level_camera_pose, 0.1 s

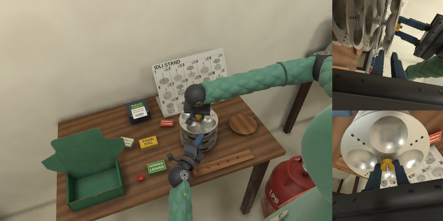R 78 806 757, 9 93 35, -97 1 24, 28. L 78 829 646, 49 0 87, 0 -100 1, 16. Base. Camera 991, -6 71 71, 100 9 0
R520702439509593535403501524028 L519707411549500587500400501016 B500500500

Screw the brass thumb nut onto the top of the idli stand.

R520702439514593533408500539000
